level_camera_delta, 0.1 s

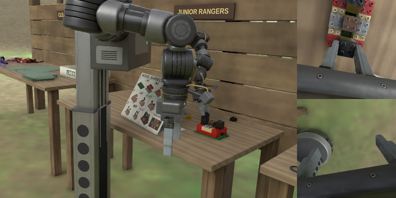R 73 289 731, 0 100 0, -26 0 -96, 110. L 322 433 1543, 21 95 -22, -73 1 -68, 31. Base. Camera 541, 1 23 97, 100 -3 0

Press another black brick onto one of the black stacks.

L500508500500500500469 B500500500
